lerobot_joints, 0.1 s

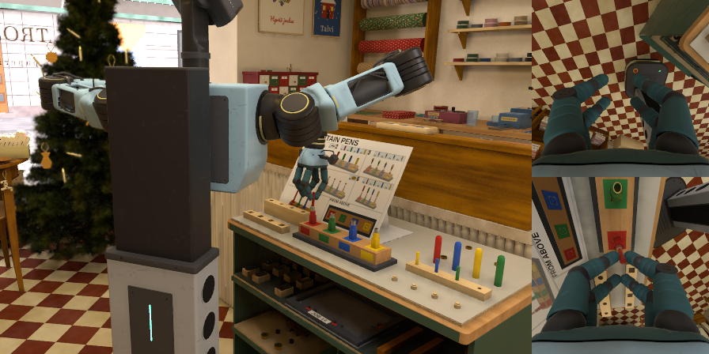R joints -48 127 41 131 -75 65 95, 350 -197 136, -7 4 -100, -84 54 8, 4, tips 19 -8 131, 19 12 131, -19 7 130, -19 -6 130. L joints 118 77 -111 128 -82 90 -40, 371 281 195, 0 -1 -100, 0 -100 1, 30, tips 18 23 131, 19 -23 131, -19 -23 131, -19 23 131. Torso joints 689. Base. Camera -896 -509 481, 92 33 -23, 34 -94 1
{"right_j1.pos": -48.3, "right_j2.pos": 126.5, "right_j3.pos": 40.9, "right_j4.pos": 130.5, "right_j5.pos": -74.9, "right_j6.pos": 64.7, "right_j7.pos": 94.8, "right_grip.pos": 4, "right_thumb_x.pos": 18.7, "right_thumb_y.pos": -8.4, "right_thumb_z.pos": 130.5, "right_index_x.pos": 18.6, "right_index_y.pos": 12.2, "right_index_z.pos": 131.1, "right_middle_x.pos": -18.6, "right_middle_y.pos": 7.4, "right_middle_z.pos": 130.2, "right_ring_x.pos": -18.6, "right_ring_y.pos": -6.5, "right_ring_z.pos": 130.2, "left_j1.pos": 117.6, "left_j2.pos": 77.1, "left_j3.pos": -111.4, "left_j4.pos": 128.3, "left_j5.pos": -81.7, "left_j6.pos": 90.4, "left_j7.pos": -39.7, "left_grip.pos": 27, "left_thumb_x.pos": 18.1, "left_thumb_y.pos": 23.0, "left_thumb_z.pos": 130.6, "left_index_x.pos": 18.6, "left_index_y.pos": -23.3, "left_index_z.pos": 131.1, "left_middle_x.pos": -18.6, "left_middle_y.pos": -22.6, "left_middle_z.pos": 131.3, "left_ring_x.pos": -18.6, "left_ring_y.pos": 22.8, "left_ring_z.pos": 131.2, "t1.pos": 688.6, "forward.pos": 0.0, "left.pos": 0.0, "turn_left.pos": 0.0}

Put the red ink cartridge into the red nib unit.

{"right_j1.pos": -48.6, "right_j2.pos": 126.6, "right_j3.pos": 40.7, "right_j4.pos": 130.5, "right_j5.pos": -75.2, "right_j6.pos": 64.3, "right_j7.pos": 94.9, "right_grip.pos": 17, "right_thumb_x.pos": 18.7, "right_thumb_y.pos": -19.4, "right_thumb_z.pos": 130.5, "right_index_x.pos": 18.6, "right_index_y.pos": 21.2, "right_index_z.pos": 131.1, "right_middle_x.pos": -18.6, "right_middle_y.pos": 17.4, "right_middle_z.pos": 130.2, "right_ring_x.pos": -18.6, "right_ring_y.pos": -17.4, "right_ring_z.pos": 130.2, "left_j1.pos": 117.6, "left_j2.pos": 77.1, "left_j3.pos": -111.4, "left_j4.pos": 128.3, "left_j5.pos": -81.7, "left_j6.pos": 90.4, "left_j7.pos": -39.7, "left_grip.pos": 27, "left_thumb_x.pos": 18.1, "left_thumb_y.pos": 23.8, "left_thumb_z.pos": 130.5, "left_index_x.pos": 18.6, "left_index_y.pos": -23.3, "left_index_z.pos": 131.2, "left_middle_x.pos": -18.6, "left_middle_y.pos": -22.4, "left_middle_z.pos": 131.2, "left_ring_x.pos": -18.6, "left_ring_y.pos": 23.1, "left_ring_z.pos": 131.2, "t1.pos": 688.6, "forward.pos": -0.1, "left.pos": -0.1, "turn_left.pos": 0.0}
